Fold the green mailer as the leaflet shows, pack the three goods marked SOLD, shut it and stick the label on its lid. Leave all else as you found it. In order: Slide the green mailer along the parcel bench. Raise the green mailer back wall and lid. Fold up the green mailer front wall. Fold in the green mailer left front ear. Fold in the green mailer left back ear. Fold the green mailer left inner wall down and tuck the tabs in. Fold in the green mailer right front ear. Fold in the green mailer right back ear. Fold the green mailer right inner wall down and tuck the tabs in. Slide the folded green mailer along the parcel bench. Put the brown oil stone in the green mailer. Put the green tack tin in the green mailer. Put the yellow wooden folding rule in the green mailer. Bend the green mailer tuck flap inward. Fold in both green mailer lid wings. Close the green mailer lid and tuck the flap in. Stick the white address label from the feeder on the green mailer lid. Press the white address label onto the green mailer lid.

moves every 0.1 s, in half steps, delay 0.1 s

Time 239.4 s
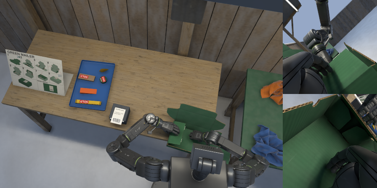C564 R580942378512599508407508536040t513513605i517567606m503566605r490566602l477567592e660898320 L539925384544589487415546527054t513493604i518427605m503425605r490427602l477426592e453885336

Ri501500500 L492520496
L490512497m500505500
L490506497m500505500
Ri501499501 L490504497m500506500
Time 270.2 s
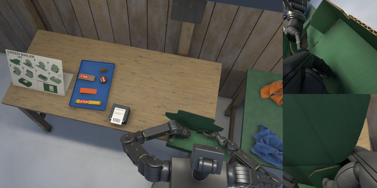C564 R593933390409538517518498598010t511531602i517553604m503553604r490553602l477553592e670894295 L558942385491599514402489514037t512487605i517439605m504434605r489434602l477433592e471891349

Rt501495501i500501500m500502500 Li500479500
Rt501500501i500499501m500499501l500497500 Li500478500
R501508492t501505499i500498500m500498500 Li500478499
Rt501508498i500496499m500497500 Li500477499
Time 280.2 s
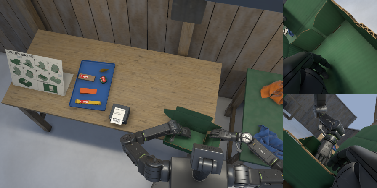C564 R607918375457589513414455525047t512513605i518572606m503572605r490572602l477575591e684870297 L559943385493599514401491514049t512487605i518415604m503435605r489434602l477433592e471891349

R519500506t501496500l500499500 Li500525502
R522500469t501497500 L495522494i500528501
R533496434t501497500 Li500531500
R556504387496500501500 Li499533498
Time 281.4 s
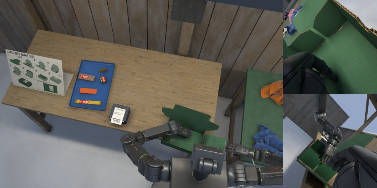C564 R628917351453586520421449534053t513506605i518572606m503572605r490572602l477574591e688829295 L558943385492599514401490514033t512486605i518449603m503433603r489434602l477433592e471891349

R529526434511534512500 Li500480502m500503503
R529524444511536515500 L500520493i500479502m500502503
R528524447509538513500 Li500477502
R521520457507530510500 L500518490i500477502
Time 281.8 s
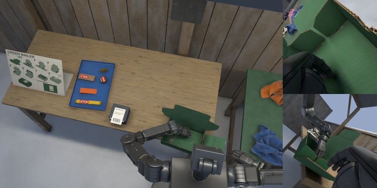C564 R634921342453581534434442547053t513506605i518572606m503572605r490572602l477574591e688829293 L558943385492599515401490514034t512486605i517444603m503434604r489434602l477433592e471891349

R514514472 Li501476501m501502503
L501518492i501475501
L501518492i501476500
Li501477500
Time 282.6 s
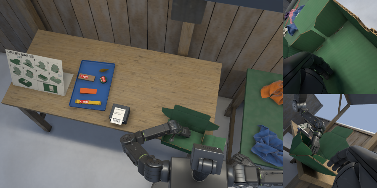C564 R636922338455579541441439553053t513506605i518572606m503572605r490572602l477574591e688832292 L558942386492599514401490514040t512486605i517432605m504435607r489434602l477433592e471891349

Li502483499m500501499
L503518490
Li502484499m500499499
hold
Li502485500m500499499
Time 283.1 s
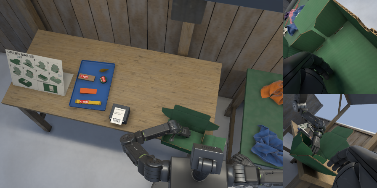C564 R636922338455579541441439553053t513506605i518572606m503572605r490572602l477574591e688832292 L558942386492599514401490514040t512486605i517432605m504435606r489434602l477433592e471891349

hold
R497514492502504503500 L503514490i502486500
R492540489506516505500 L503504490
R487566485510530510500 L503494490i502487499
R481584481513538511500 L503482490
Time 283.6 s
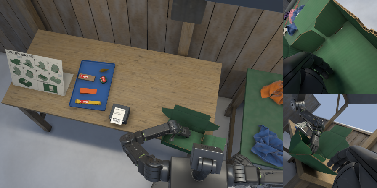C564 R635925338456577545445437554053t513506605i518572606m503572605r490572602l477574591e689834291 L558942385492599514402490514042t512486605i518428606m504435605r489434602l477433592e470891349

R475588483513540511500 L496474495501502504500i501497500
R465580489510534507500 L473474507501506504500i499511501
R456566500509528506500 L455484516501510502500i499514500
R448550511505518504500 L448502521501512502500
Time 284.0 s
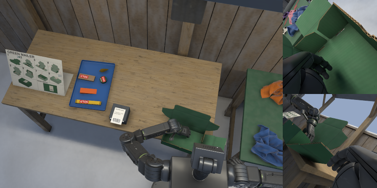C564 R631937337462571559461430560053t513506605i518572606m503572605r490572602l477574591e688854288 L556938386490598514402488515043t512487605i519426606m504435605r489434602l477433592e470889350

R443536520504510502500 L457520516501510502500i499505499
R440526527 L475538506501508502500
R445518526 L490544500
R462512516 L498536494
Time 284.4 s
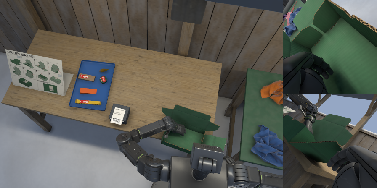C564 R622942341465569563466428561053t513506605i518572606m503572605r490572602l477574591e685866287 L549941390491598515403488520039t512487605i517434605m504435605r489434602l477433592e465887349

hold
Li500500501
hold
Li501500502
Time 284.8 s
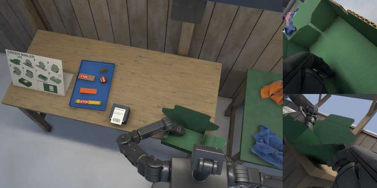C564 R618943342465569563466428560053t513506605i518572606m503572605r490572602l477574591e684870287 L549943390492599515403489520039t512487605i517435604m504435605r489434602l477433592e465888348

Li501499502
hold
R502506499 Li501499502
R503508500
hold
Li501498502
hold
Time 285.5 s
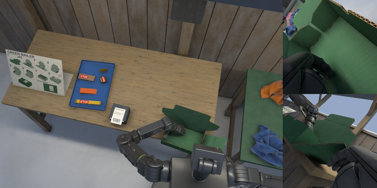C564 R618943342465569563466428560053t513506605i518572606m503572605r490572602l477574591e684870287 L549942390493599514403490520038t512486605i518435605m504435605r489434602l477433592e465888348

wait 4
Li501497500
hold
hold
hold
R496482505496494498500 Li500497501
R492458516492486496500
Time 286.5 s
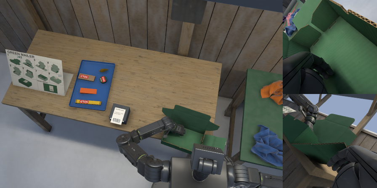C564 R618943343465569563466428561053t513506605i518572606m503572605r490572602l477574591e684870287 L549942390493599514403490520039t512486605i518435605m504435605r489434602l477433592e465888348

R485434531487472492500
R480422537483458487500 L501520492
R471420541481446484500
R460422537481438481500
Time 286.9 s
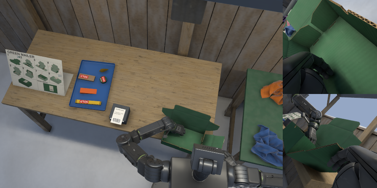C564 R615932348459576551453434559053t513506605i518572606m503572605r490572602l477574591e688859289 L549942390493599514403490521039t512486605i517435605m504435605r489434602l477433592e465888348

R448430533493440473500 Li501497502
R443442530495450474500
R446460525495464479500m501500500
R459478525500472480500 Li501496501
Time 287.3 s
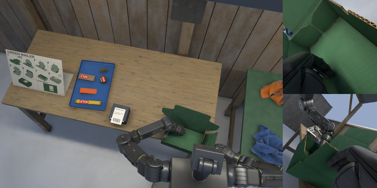C564 R607921353453584528432446549053t513506605i518572606m503571605r490572602l477574591e689847292 L549942390493599514403490520039t512486605i517435605m504435605r489434602l477433592e465888348

R468486531501482482500 L502522493
R467486526499492488500m500501500 L502522493502502506500
R471490519501494492500 L502520493
R484500512502494496500 Li501496502
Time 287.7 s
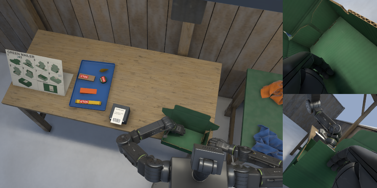C564 R600916360459588522422453541052t513506605i518572606m504571605r490572602l477574591e689851295 L549942390493599514403490520039t512486605i518435605m504435605r489434602l477433592e465888348

Rm500502500
hold
R506510498m499502500 L501520492
hold
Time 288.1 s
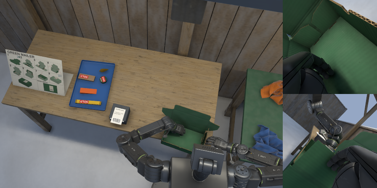C564 R598915362459589521420454540053t513506605i518572606m504572605r490572602l477574591e689851299 L549942390493599514403490520039t512486605i518435606m504435605r489434602l477433592e465888348

hold
R485502513500488500500
R469500525500476500500
R459506528499476498500 Li500495501
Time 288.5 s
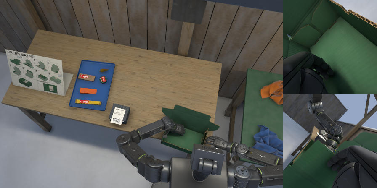C564 R597914363458589520420454537053t513506605i518572606m503572605r490572602l477574591e689852300 L549942390493599514403490520039t512486605i518435606m504435605r489434602l477433592e465888348

R458516521
R461526514
R467534509
R473538507m501500500 L504520492i500496500
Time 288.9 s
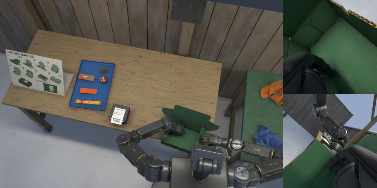C564 R590916367457589516417454531053t513506605i518571606m503573605r490572602l477574591e686853313 L549942390493599514403490520039t512486605i518434606m504435605r489434602l477433592e465887348

R479540505m500499500 L504518492
R484542505i499501500m500499500
R490542503i499500500
R500542497 L504518492
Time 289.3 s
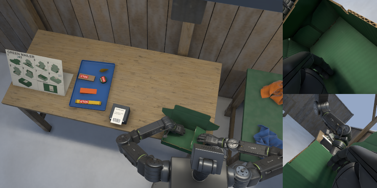C564 R586922368457589516417454530054t513506605i518573605m503573605r490572602l477574591e684857319 L549942390493599514403490521039t512486605i518434605m504435605r489434602l477433592e465888348

R511540495i500499500 L504520492i501497502
R517536493
R518532491m500497500
R518526491m501496500
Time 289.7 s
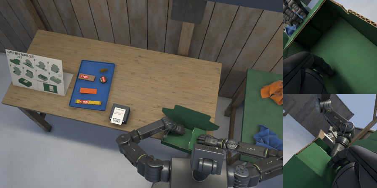C564 R587927368457589516417454530055t513506605i517573605m503575605r490572602l477574591e683862317 L549942390493599514403490520039t512486605i518435605m504435605r489434602l477433592e465888348

R520520490m501495500
R520516490 L501520492i500496501
R518512491
R514512492i501499500m500495500
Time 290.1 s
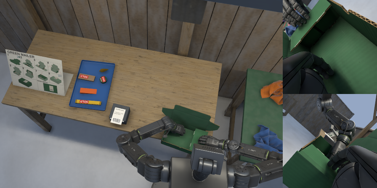C564 R589928367457589516416454530055t513506605i517573605m504574605r490572602l477574591e684864314 L549942390493599514403490520039t512486605i518435605m504435605r489434602l477433592e465888348

hold
Rm500493500
Ri500497500m500492500
Rm500491500
Rm500490499
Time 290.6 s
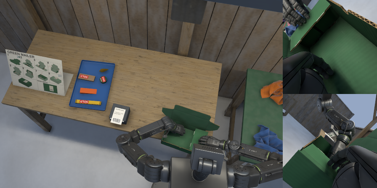C564 R590929367457589516416454530055t513506605i518573605m504576606r490572602l477574591e684864312 L549942390493599514403490520039t512486605i517434605m504435605r489434602l477433592e465888348

R502510499496500495500t500505500i499500500m500499500r500494500l500493500
R494508499495500489500t500510500m500500499r500489500l500488500
R490506500494498485500t500511500r500488500l500488500
R486508501495498484500t500510500r500488500l500488500
R486514501494498485500t500510500m500501500r500488500l500488500 Li501496502
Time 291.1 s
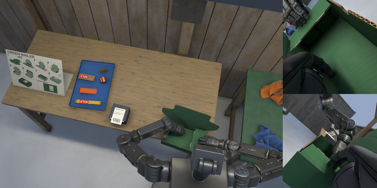C564 R589928367460590515415457531047t513514605i517573605m504575605r489567602l477563592e684861317 L549942390493599514403490521039t512486605i517435605m504435605r489434602l477433592e465888348

R486518501493498483500t500510500r500488500l500494500
R487524499491498482500t500506500m500500501r500491501l499498500
R488526501490498480500t501507498i500496500m500497500r501508501l500517500 Li501495501
R491528502489500478500l500517500
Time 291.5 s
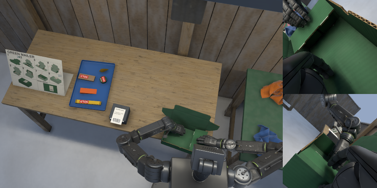C564 R587928367466593514412464531043t512519606i517573605m504576605r488559602l477553592e680852329 L549942390493599514403490521038t512486605i517436606m504435605r489434602l477433592e465888348

R494526502488500477500t501507498i500494500m500496500r501506500l500512499
R498516501489500475500t500504499m500497500r500499500l500502499e432450587 Li501494501e535508521
R503514500491500474500e440458571
R503514500493500478500t500504499m500498500l500498500e449476555 L504518492i501496501
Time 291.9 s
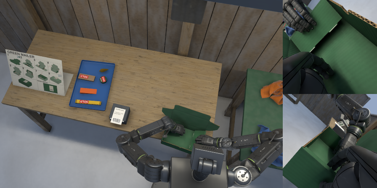C564 R586932368478597508409476533032t513526604i517569605m504572605r489567602l477569591e672843343 L548942390493599514403490520039t512486605i518434606m504435605r489434602l477433592e465887348

R503514500493500480500i500498500r500497499e458486544
R503516498494500485500i500497500e461492538
R505514496495500486500m500499500e465496533 Li501497500
R504518495495500486500t500503500e460496537 Li500497500
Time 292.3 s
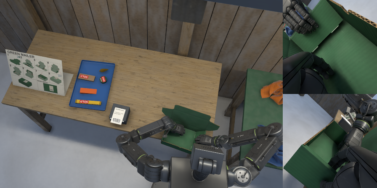C564 R586933368489599504407488534029t513527603i517567605m504570605r489565602l477567591e667839348 L549942390493599514403490520039t512486605i518434606m504435605r489434602l477433592e465887348

R502528496491500482500t500504500i500497500m500499500l500499500e449500545
R502538496488500484500m500499500e447500549 L505518489
R503542498486500491500t500505499i500496500m500498500l500498500e450508544
R505538496488500497500t500507498i500495499m500497499r500498500e456510538 L503520490
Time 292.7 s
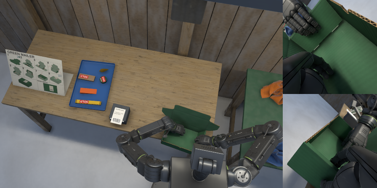C564 R587935368497600501406497534026t513529604i517566605m504569605r489565601l477566591e664840351 L549942390493599514403490520039t512486605i518434605m504435605r489434602l477433592e465887348

R505532496490500500500t500508497i500494499m500497499l500498500e462504533 Li500498502
R504522495494500502500t501509497i500494499m500497499r500498500e461502531
Rt501510497r500497500e461498531 Li500498502
R505516494500500503500t501511496i500493499m500498500
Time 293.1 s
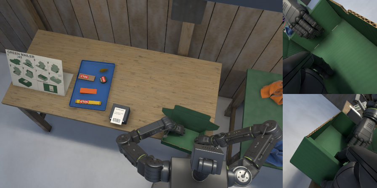C564 R587939368498600495406500534023t513530603i517565605m504566604r489564601l477564591e663841352 L549942390493599514403490520039t512486605i518434605m504435605r489434602l477433592e465887348

R505512494502500506500t501512496m500498500
R505508494505500511500t501514495i500492499
R507504492508500514500
R507500492509500513500t502516494i500491499m500497500r501496500
